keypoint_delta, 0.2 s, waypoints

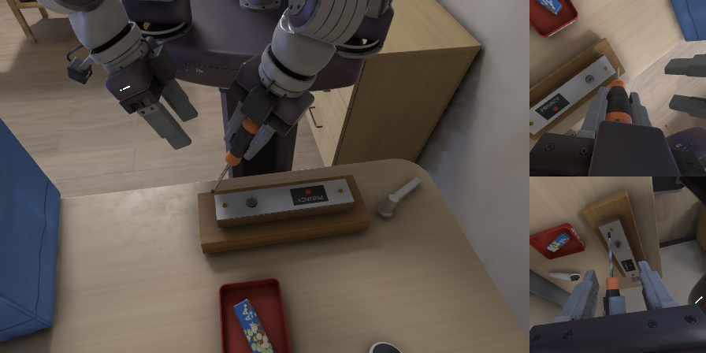R -117 363 381, 44 89 -7, 1 7 100, 56. L -24 369 355, -41 91 1, -78 -35 52, 30. Base. Camera 621, 2 79 62, 100 -2 0

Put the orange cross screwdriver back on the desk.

R522502489523482492531484491 L527518500475479479464487512 B500500500
